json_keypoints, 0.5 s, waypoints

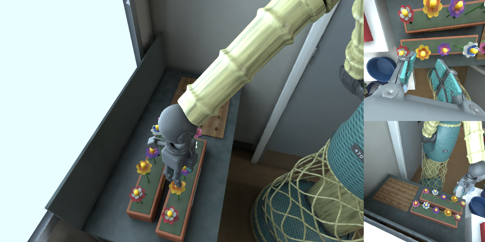R 758 -70 308, 1 0 -100, -75 -66 0, 48. Base. Camera 808 222 912, -13 -62 -78, -97 22 -2
{"arm": {"points": [756.9, -69.7, 427.8, 783.6, -47.8, 307.9, 732.3, -92.5, 307.6]}, "base": [0.0, 0.0, 0.000]}

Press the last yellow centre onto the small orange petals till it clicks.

{"arm": {"points": [717.1, -66.7, 463.4, 755.7, -34.3, 343.6, 680.4, -100.0, 343.2]}}
